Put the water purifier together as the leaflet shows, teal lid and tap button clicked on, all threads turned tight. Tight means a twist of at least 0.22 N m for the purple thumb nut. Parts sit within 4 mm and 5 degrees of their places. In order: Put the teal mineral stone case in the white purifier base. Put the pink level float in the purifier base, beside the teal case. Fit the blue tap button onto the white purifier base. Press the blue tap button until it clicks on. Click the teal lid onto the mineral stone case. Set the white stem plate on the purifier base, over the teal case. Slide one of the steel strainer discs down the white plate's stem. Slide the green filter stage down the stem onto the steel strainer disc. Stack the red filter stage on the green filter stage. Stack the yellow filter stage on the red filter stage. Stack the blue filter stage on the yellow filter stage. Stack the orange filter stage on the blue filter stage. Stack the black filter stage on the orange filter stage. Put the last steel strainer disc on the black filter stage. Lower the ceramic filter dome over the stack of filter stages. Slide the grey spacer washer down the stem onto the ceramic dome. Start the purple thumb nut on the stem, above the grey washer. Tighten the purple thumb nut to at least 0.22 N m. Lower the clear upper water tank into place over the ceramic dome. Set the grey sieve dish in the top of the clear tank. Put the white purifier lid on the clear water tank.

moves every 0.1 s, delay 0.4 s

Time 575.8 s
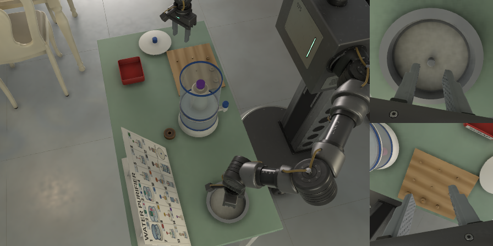C561 R494768504496600493424501564050e518681563 L542827349500600500523500597034e586720329

R496526508502503499500
R499515503
hold
hold
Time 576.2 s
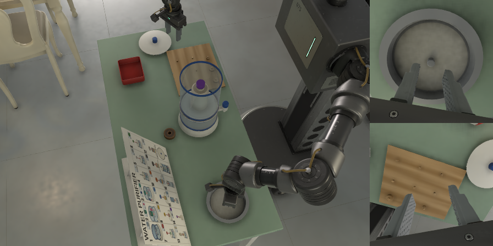C561 R487781517499600498430501571050e517689567 L542827349500600500523500597034e586720329

hold
hold
hold
L500508500
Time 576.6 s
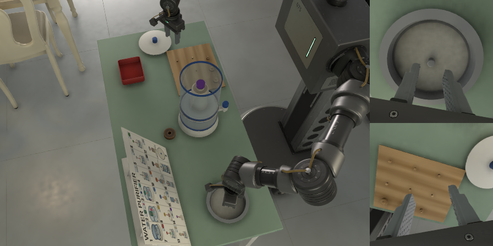C561 R486787518500600500431500572050e515694567 L542827349500600500523500597034e586720329

L500516500
L500521500
L499519500
L500515500
R500500500 L500511500
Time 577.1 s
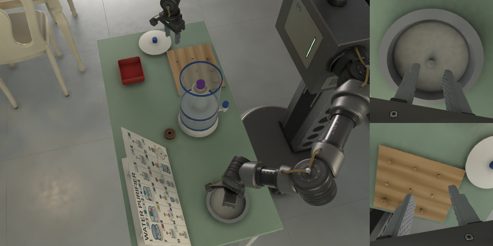C561 R486786518500600499431500572050e515694567 L542828349500600500523500597034e586721329

hold
L500502500
hold
L501500500500500499466
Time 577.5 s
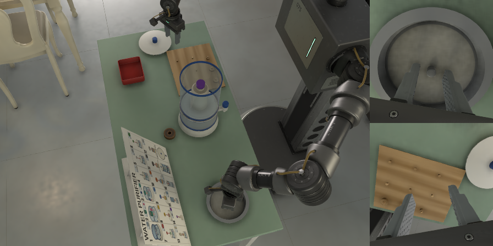C561 R486786518500600499431500572050e515694567 L542836349500600500523500597034e584726331

hold
hold
hold
hold
hold
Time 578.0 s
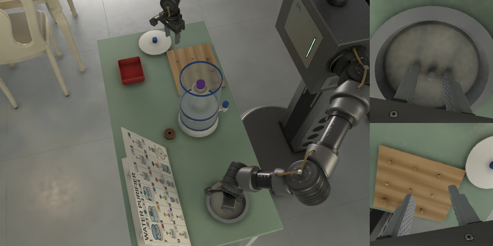C561 R486787518500600499431500572050e515694567 L542837349500600500523500597034e584727331

L500494500
L500485501
L499471502
L498458505
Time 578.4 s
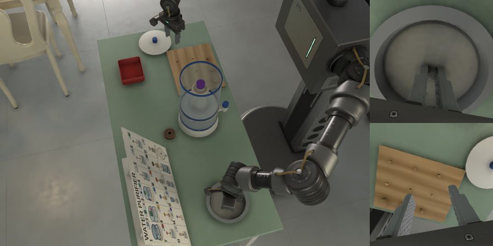C561 R486787518500600499431500572050e515694567 L542837349501600500523500597012e584727331

L498450508
L497447513500501500500
L495447517e500468501
Re500497498 L494447521e495467505
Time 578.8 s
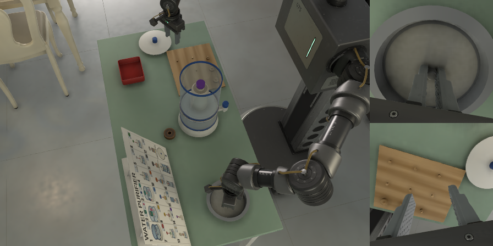C561 R486787518500600499431500572050e515694567 L541829350500600500523500597012e585724330

L493450524500501499500
L491451528
L491454531500502500500e486468515
L490455533e485462519
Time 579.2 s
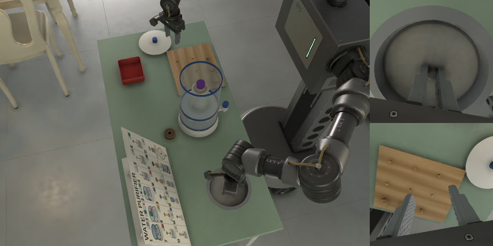C561 R486787518500600499431500572050e515694567 L540808355500600500524500597012e587712329

L490457535e484464522
L490459538500501499500e483464525
L489461539e483463529
L488462541500502500500e483467530
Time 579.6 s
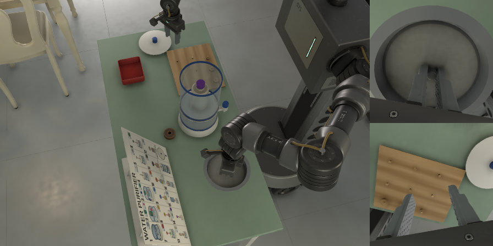C561 R486787518500600500431500572050e515693567 L536789367500600500526500597012e583699333

L488465543e484473530
L487467544501502500500e483475533
L487470545e485470538
L486471546500502500500e486471541
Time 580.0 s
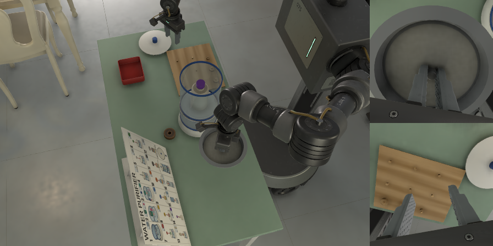C561 R486786518500600499431500572050e515693567 L532772382500600499527500596012e576684343

L487473547e485478542
L486475550500502500500e485484541
L485479551e484487543
L485484551501502500500e484491544
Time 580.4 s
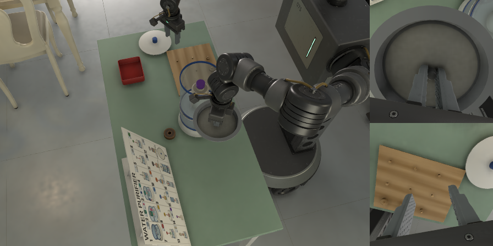C561 R486786518500600500431500572050e515693567 L527759400500600500529500596012e570672357

L485489551e484495545
L485496552500502501500e484500546
L487505546500502501500e484506542
L490515537500502500500e485512532
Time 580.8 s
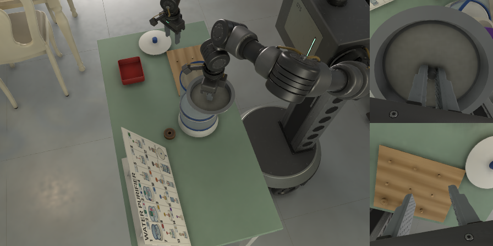C561 R486786518500600499431500572050e515693567 L521749420501600499531500595012e563665374

L493521523e487514519
L497522511501501500500
L499516503
hold
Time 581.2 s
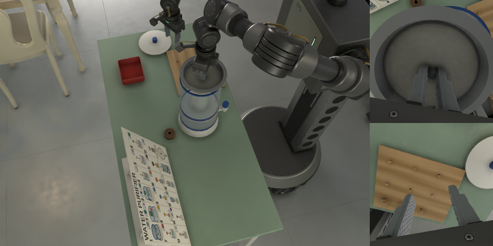C561 R486787518500600499431500572050e515693567 L516749440500600499534501594012e557664393

hold
hold
hold
L500500500
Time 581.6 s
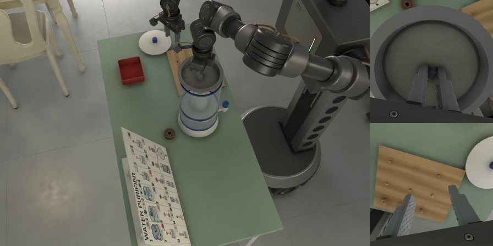C561 R486787518500600499431500572050e515693567 L514757445501600500535500594012e552670398

L500501500
L501503500
L501505500
L501506500
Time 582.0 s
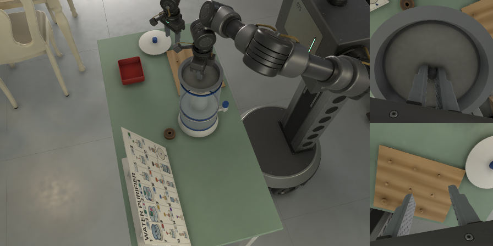C561 R486787518500600499431500572050e515693567 L514757445501600500535500594012e552670398

L501506500499500501500
L501505500
L502505500
L501506500
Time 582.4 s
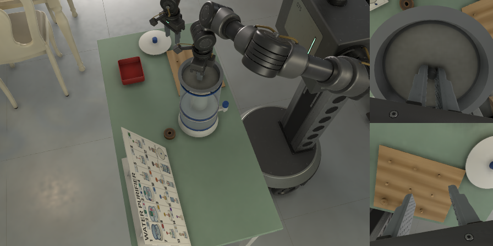C561 R486787518500600499431500572050e515693567 L514758445501600500535500594012e552671398

L500506500
L500506500
L500506500
L501506500
